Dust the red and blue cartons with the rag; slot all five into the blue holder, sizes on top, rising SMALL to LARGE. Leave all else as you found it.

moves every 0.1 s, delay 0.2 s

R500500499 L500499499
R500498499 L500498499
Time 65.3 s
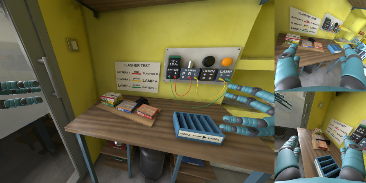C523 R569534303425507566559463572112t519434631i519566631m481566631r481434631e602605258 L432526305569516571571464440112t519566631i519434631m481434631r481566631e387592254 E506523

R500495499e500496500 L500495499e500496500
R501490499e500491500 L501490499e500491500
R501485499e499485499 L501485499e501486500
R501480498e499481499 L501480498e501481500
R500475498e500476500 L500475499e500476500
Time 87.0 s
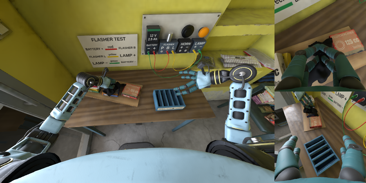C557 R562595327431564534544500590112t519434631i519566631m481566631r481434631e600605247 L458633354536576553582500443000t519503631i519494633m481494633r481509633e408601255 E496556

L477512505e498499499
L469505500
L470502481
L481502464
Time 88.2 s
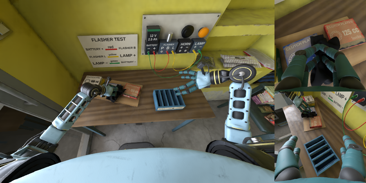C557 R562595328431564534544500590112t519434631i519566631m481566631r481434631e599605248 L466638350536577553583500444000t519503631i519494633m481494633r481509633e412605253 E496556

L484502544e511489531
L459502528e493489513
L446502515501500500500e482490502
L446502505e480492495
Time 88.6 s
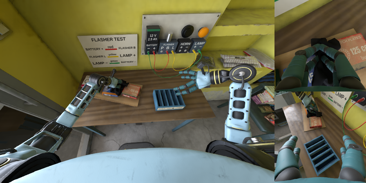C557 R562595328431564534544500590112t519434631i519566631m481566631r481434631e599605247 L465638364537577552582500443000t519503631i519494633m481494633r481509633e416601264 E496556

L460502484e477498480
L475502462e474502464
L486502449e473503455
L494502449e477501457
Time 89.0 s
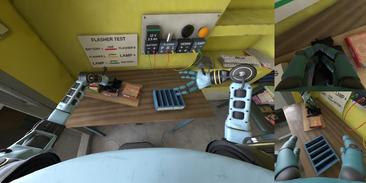C557 R562595327431564534544500590112t519434631i519566631m481566631r481434631e600605247 L448638362537576553582500443000t519503631i519494633m481494633r481509633e409600258 E496556

L511502462e490503472
L530502477e505508489
L550502486e519513501
L559502492e527515508
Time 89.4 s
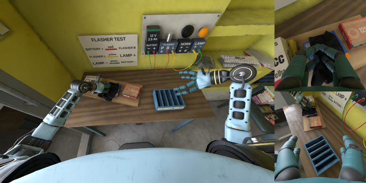C557 R562595328431564534544500590112t519434631i519566631m481566631r481434631e600605247 L449638349536576554583501444000t519503631i519494633m481494633r481509633e404601247 E496556

L548502508e529511519
L530502526e527505529
L516502540
L506502545
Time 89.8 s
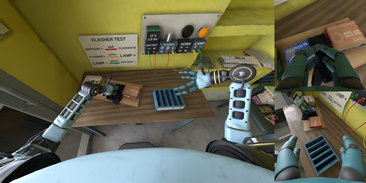C557 R562595328431564534544500590112t519434631i519566631m481566631r481434631e599605247 L465638349536577553582501443000t519503631i519494633m481494633r481509633e413605253 E496556

L483502536
L459502524
L445502513e482491500
L447499508e483492497
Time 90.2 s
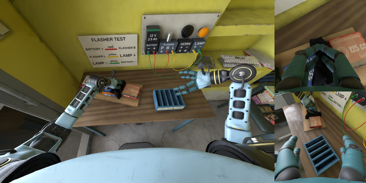C557 R562595328431564534544500590112t519434631i519566631m481566631r481434631e599605247 L464638362537577552582500443000t519503631i519494633m481494633r481509633e415602263 E496556

L468483503501501500500
L493465499501502500500
L519453494502505499500
L536454490502507498500
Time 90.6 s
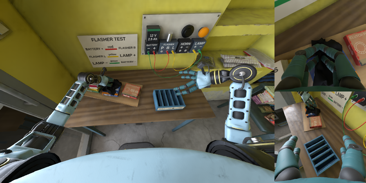C557 R562595327431564534544500590112t519434631i519566631m481566631r481434631e600605247 L450635365537576553582500443000t519503631i519494633m481494633r481509633e411599262 E496556

L550469487503510497500e511502507
L558484485504512496500e517507506
L563495484504514496500e521510504
L564499483504514496500
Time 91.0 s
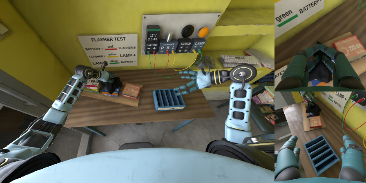C557 R562595327431564534544500590112t519434631i519566631m481566631r481434631e600605247 L463622362543574552577500436000t519503631i519494633m481494633r481509633e412599264 E496556

L561500484504513496500
L554501485504512496500
L536501489
L518500494
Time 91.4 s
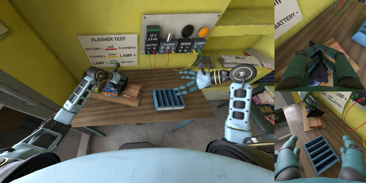C557 R562595327431564534544500590112t519434631i519566631m481566631r481434631e599605247 L485621356554570547565500424000t519503631i519494633m481494633r481509633e419602266 E496556

hold
hold
hold
hold
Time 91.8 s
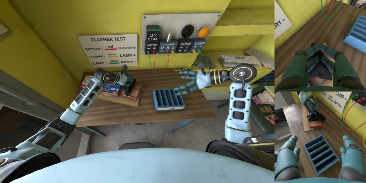C557 R562595327431564534544500590112t519434631i519566631m481566631r481434631e599605247 L492622355558568546562501421000t519503631i519494633m481494633r481509633e421602266 E496556

hold
hold
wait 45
L500514498
L502529496e505507491
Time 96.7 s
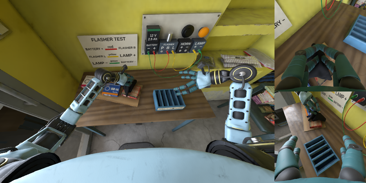C557 R562595327431564534544500590112t519434631i519566631m481566631r481434631e599605247 L492622355558568545562500421000t519503631i519494633m481494633r481509633e421602266 E496556

L504538492e507510488
L506537490e507510487
L507529488
L511521487
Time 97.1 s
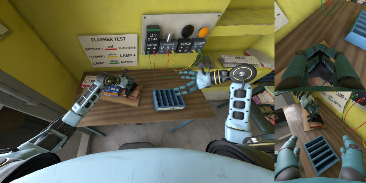C557 R562595327431564534544500590112t519434631i519566631m481566631r481434631e599605247 L493633353558568545562500421000t519503631i519494633m481494633r481509633e423605262 E496556

L526512485
L541505488
L541502508
L529502530e533491529
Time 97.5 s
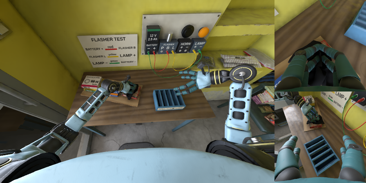C557 R562595327431564534544500590112t519434631i519566631m481566631r481434631e600605247 L499638349558568546562500421000t519503631i519494633m481494633r481509633e427607260 E496556

L496501538e515488526
L464501533e493489515
L441501526e477491506
L435501517
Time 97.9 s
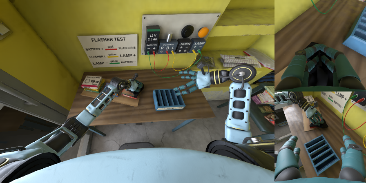C557 R562595328431564534544500590112t519434631i519566631m481566631r481434631e599605247 L505638358558568545561500421000t519503631i519494633m481494633r481509633e432604269 E496556

L446501494
L462501468
L474502449
L484502443e470508454
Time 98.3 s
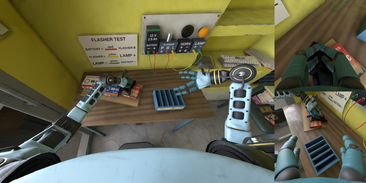C557 R562595327431564534544500590112t519434631i519566631m481566631r481434631e600605247 L485638359558567546562500421000t519503631i519494633m481494633r481509633e421603264 E496556

L509502452e490509467
L536502464499501500500e511512484
L557502474e527514496
L563502482e535513503
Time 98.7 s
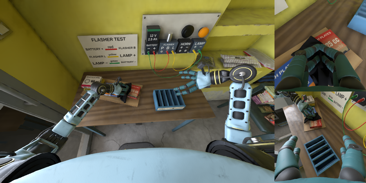C557 R562595327431564534544500590112t519434631i519566631m481566631r481434631e600605247 L484638344558567546562501422000t519503631i519494633m481494633r481509633e416607252 E496556

L552501504e537507517
L536501529e535498531
L524501545e532491539
L513501547e526487537
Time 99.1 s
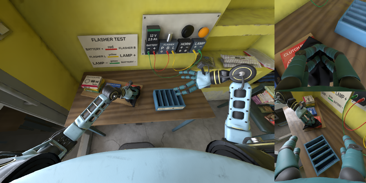C557 R562595328431564534544500590112t519434631i519566631m481566631r481434631e599605248 L504638343558568545561501421000t519503631i519494633m481494633r481509633e427609257 E496556

L488501539e507487525
L460501530e487489513
L440501524e474490505
L435501518e471492500
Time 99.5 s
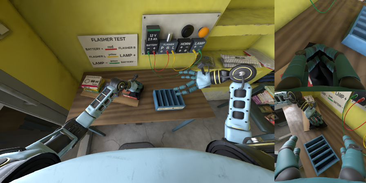C557 R562595328431564534544500590112t519434631i519566631m481566631r481434631e599605247 L502638357558568545561500421000t519503631i519494633m481494633r481509633e431605267 E496556

L448501499
L465501477
L478501460
L487501455
